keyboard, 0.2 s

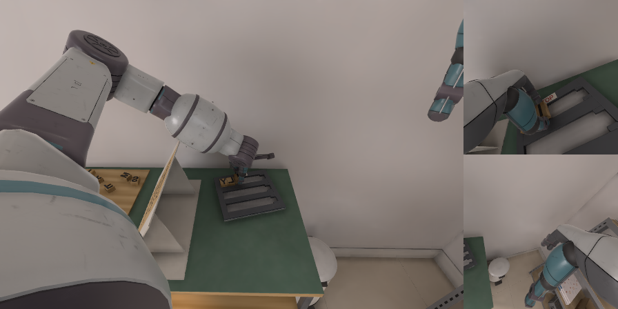R 324 117 301, 0 100 0, 75 0 66, 119, tips 21 -14 152, 30 130 154, 6 130 155. L 28 621 671, -1 100 2, 24 3 -97, 20, tips 21 -29 153, 23 -84 155, 9 -56 79. Base. Camera 1491, 0 60 80, 100 0 0

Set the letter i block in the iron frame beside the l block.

L> a2 f3 x14 thumb -1 11 2 index -1 -11 2
